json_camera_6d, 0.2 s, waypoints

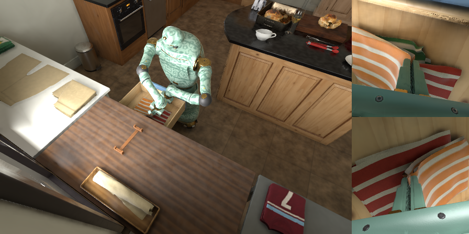R -183 -32 1518, -36 37 86, -78 -62 -6, 4. L -110 -126 1586, -36 37 86, 78 62 6, 3. Base. Camera 1920, 2 -58 -81
{"right": {"position": [-0.183, -0.032, 1.518], "rotation": [-0.511, 0.689, -0.515, -0.781, -0.621, -0.056], "gripper": 0.004}, "left": {"position": [-0.110, -0.126, 1.586], "rotation": [0.510, -0.690, 0.514, 0.781, 0.621, 0.058], "gripper": 0.003}, "base": [0.000, 0.000, 0.000]}

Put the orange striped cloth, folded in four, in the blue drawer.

{"right": {"position": [-0.180, -0.029, 1.519], "rotation": [-0.511, 0.691, -0.511, -0.782, -0.620, -0.057], "gripper": 0.001}, "left": {"position": [-0.107, -0.123, 1.588], "rotation": [0.518, -0.686, 0.511, 0.777, 0.627, 0.054], "gripper": 0.006}, "base": [0.000, 0.000, 0.000]}
